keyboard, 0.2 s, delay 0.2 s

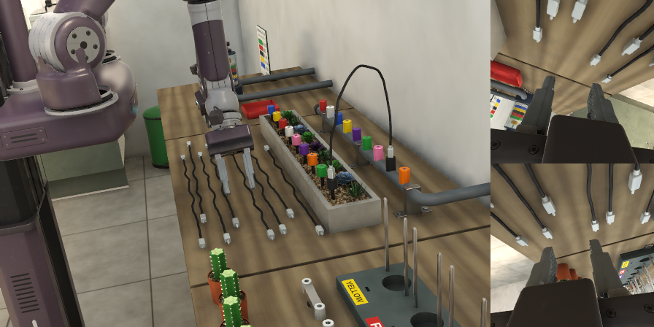R -72 498 1114, 11 83 -54, 99 -7 9, 42. L -139 488 1564, -8 78 62, -94 15 -31, 42. Base. Camera 589, -5 37 93, 99 12 0

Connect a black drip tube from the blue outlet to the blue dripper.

R> a6 f12 w3 k4 q2 j1 L> a13 f15 w12 i1 e2 j2
